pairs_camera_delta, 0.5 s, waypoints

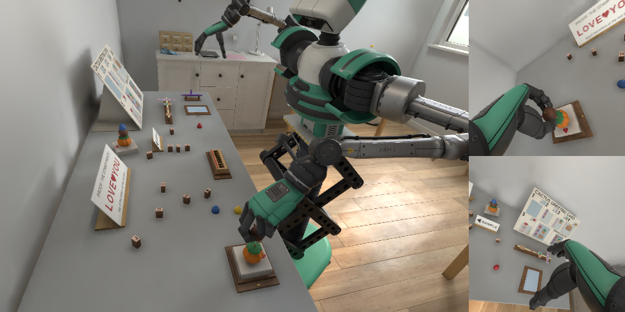R -101 -439 1121, -11 84 54, -99 -9 -7, 96, tips 15 -12 123, 21 106 124, 4 106 125, -13 107 122, -28 104 102. L 52 163 565, -10 84 53, 88 -17 44, 24, tips 17 -28 124, 24 -66 125, 6 -67 124, -10 -43 56, -22 -41 51. Base. Camera 550, 10 -84 -54

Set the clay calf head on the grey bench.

R: position x=+0 y=+0 z=+0 | L: position x=-2 y=+9 z=+7 rotation rx=+0.1 ry=+0.7 rz=-0.6 grip=-15 thumb thumb_x=+2 thumb_y=-29 thumb_z=-10 index index_x=-2 index_y=+16 index_z=-5 middle middle_x=+0 middle_y=+12 middle_z=-4 ring ring_x=+0 ring_y=+0 ring_z=+0 little little_x=+0 little_y=+0 little_z=+0 | base forward=+0 left=+0 turn_left=+0.0
